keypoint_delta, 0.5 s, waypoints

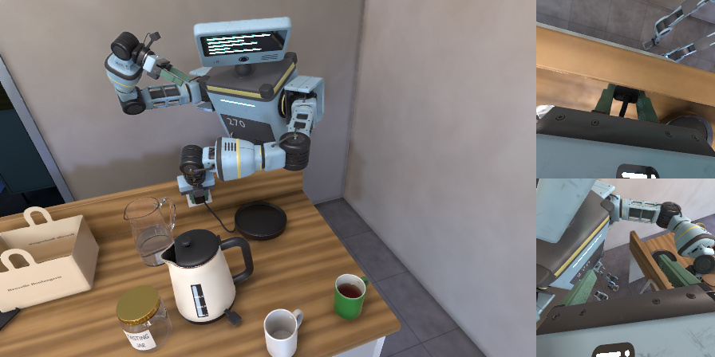R -312 297 1076, 83 56 -7, 4 -18 -98, 110. L -272 642 845, -12 93 34, 94 1 33, 35. Camera 1626, -3 56 83, 100 5 0

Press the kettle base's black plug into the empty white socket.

R500500500 L502499498518500507479500492
